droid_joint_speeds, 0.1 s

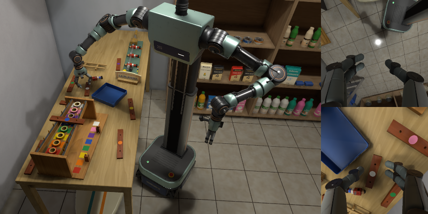R joints -29 66 72 80 -61 11, 243 -629 110, -8 8 -99, 84 -54 -11, 47, tips 0 -33 145, 12 32 146, -12 32 146. L joints -29 73 128 59 -77 45, 309 381 242, 0 0 -100, -99 -14 0, 48, tips 0 33 145, 12 -32 146, -12 -31 147. Torso joints 931. Base. Camera 1235 572 1260, -65 -36 -67, -53 85 5

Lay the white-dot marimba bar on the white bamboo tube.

[-0.22, -0.21, -0.50, 0.22, 0.65, 0.18, 0.62, 0.000, 0.000, 0.000, 0.000, 0.000, 0.000, 0.000, 0.000, 0.000, 0.00, -0.01, 0.00, 0.00, -0.01, 0.00, 0.62, 0.000, 0.000, 0.000, 0.000, 0.000, 0.000, 0.000, 0.000, 0.000, 0.000, 0.000, 0.000, 0.00]
